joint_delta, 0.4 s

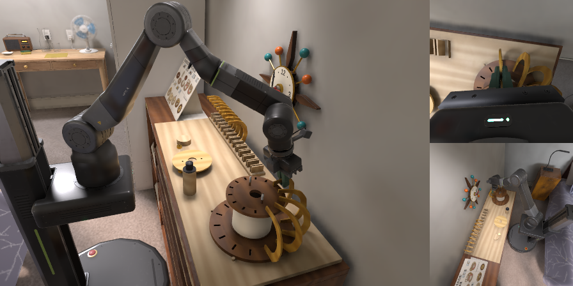R joints 26 47 68 14 52 -46, 616 -302 152, 29 7 -96, 22 -98 0, 5. Torso joints 469. Base. Camera 196 -855 655, 28 82 -49, 95 -31 4

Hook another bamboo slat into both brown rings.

R499505501501495498495 B500500500
